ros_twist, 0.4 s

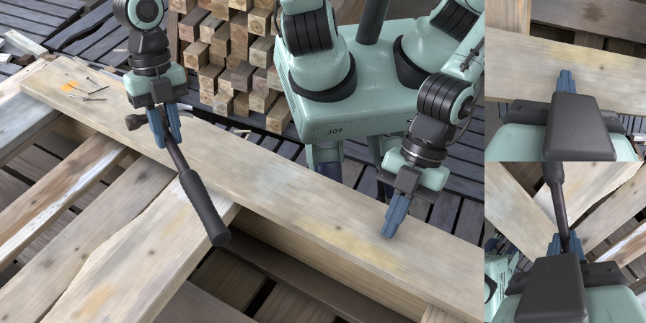R 174 -498 232, 36 8 -93, 22 -97 0, 19. L 401 -166 177, 34 -34 -87, -71 -70 0, 0. Camera 885 -517 887, -68 15 -71, 20 98 0

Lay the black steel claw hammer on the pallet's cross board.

right_twist: {linear: {x: 0.107, y: -0.033, z: -0.006}, angular: {x: 0.01, y: -0.01, z: -0.70}}
right_gripper: {position: 0.000}
left_twist: {linear: {x: 0.000, y: 0.000, z: 0.000}, angular: {x: 0.00, y: 0.00, z: 0.00}}
left_gripper: {position: 0.000}
